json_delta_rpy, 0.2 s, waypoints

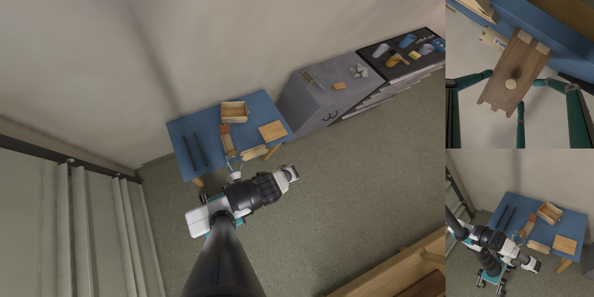R 357 -220 100, 99 -11 0, 11 99 -1, 81, tips 0 -69 198, 27 21 198, -30 21 199. Base. Camera 23 -30 1223, 33 -13 -93, -38 -92 0

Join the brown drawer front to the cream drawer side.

{"arm": {"position": {"x": 0.7, "y": 0.0, "z": 0.0}, "rotation": {"roll": 0.2, "pitch": 0.2, "yaw": 0.0}, "grip": 0.38, "thumb": {"thumb_x": 0.0, "thumb_y": 36.7, "thumb_z": -1.0}, "index": {"index_x": 4.1, "index_y": -24.2, "index_z": -3.1}, "middle": {"middle_x": -5.5, "middle_y": -20.8, "middle_z": -1.9}}}
